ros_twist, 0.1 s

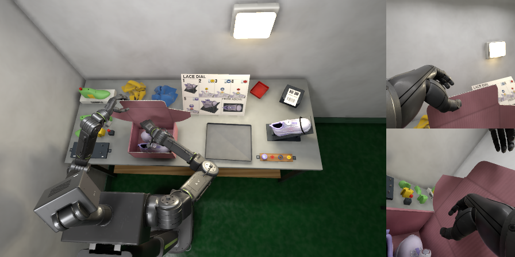R 531 23 220, 26 38 -89, 64 62 45, 20, tips 13 17 104, 13 61 105, 5 36 62, -9 33 55, -18 33 49. L 567 55 449, 36 -65 -67, -89 -4 -45, 35, tips 13 -16 104, 18 -63 106, 3 -64 105, -10 -64 102, -23 -66 92. Base. Camera 64 -358 1389, 37 8 -93, 3 -100 -7

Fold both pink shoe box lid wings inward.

right_twist: {linear: {x: 0.030, y: -0.002, z: 0.060}, angular: {x: 0.85, y: 0.14, z: -0.74}}
right_gripper: {position: 0.023}
right_thumb: {thumb_x: 0.000, thumb_y: 0.000, thumb_z: 0.000}
right_index: {index_x: 0.000, index_y: 0.000, index_z: 0.000}
right_middle: {middle_x: 0.000, middle_y: 0.000, middle_z: 0.000}
right_ring: {ring_x: 0.000, ring_y: 0.000, ring_z: 0.000}
right_little: {little_x: 0.000, little_y: 0.000, little_z: 0.000}
left_twist: {linear: {x: 0.038, y: -0.049, z: 0.027}, angular: {x: 0.07, y: 0.00, z: -0.01}}
left_gripper: {position: 0.036}
left_thumb: {thumb_x: 0.000, thumb_y: 0.000, thumb_z: 0.000}
left_index: {index_x: 0.000, index_y: 0.000, index_z: 0.000}
left_middle: {middle_x: 0.000, middle_y: 0.000, middle_z: 0.000}
left_ring: {ring_x: 0.000, ring_y: 0.000, ring_z: 0.000}
left_little: {little_x: 0.000, little_y: 0.000, little_z: 0.000}
cmd_vel: {linear: {x: 0.000, y: 0.000}, angular: {z: 0.00}}
